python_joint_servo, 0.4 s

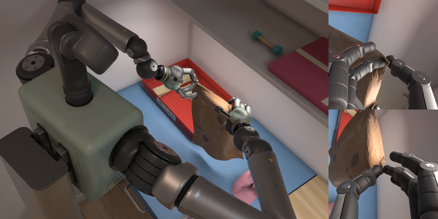R joints 44 77 -57 132 -20 -14 111, 542 -161 388, 65 62 -43, 63 -13 77, 0, tips 0 -11 145, 23 19 146, 0 7 146, -23 20 146. L joints 98 41 -111 126 -35 -47 -28, 582 51 353, 73 -33 -59, 65 11 75, 0, tips 0 12 145, 23 -21 147, 0 -3 139, -23 -32 147. Torso joints 891. Base. Camera -284 -606 1349, 50 47 -73, 69 -73 1
right.servo_j([0.761, 1.351, -0.999, 2.307, -0.344, -0.240, 1.932])
right.gripper.move(0.000)
right.move_thumb(0.000, -0.011, 0.145)
right.move_index(0.023, 0.019, 0.146)
right.move_middle(0.000, 0.007, 0.146)
right.move_ring(-0.023, 0.020, 0.146)
left.servo_j([1.712, 0.721, -1.941, 2.204, -0.619, -0.823, -0.483])
left.gripper.move(0.000)
left.move_thumb(0.000, 0.012, 0.145)
left.move_index(0.023, -0.021, 0.147)
left.move_middle(0.000, -0.003, 0.139)
left.move_ring(-0.023, -0.032, 0.147)
torso.move(0.891)
base.move(0.000, 0.000, 0.000)

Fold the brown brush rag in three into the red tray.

right.servo_j([0.719, 1.367, -1.014, 2.294, -0.261, -0.206, 1.878])
right.move_thumb(0.000, -0.008, 0.144)
right.move_middle(0.000, -0.001, 0.142)
left.servo_j([1.782, 0.568, -1.925, 2.206, -0.942, -0.959, -0.313])
left.move_thumb(0.000, 0.008, 0.144)
left.move_middle(0.000, 0.004, 0.135)
left.move_ring(-0.023, -0.033, 0.147)
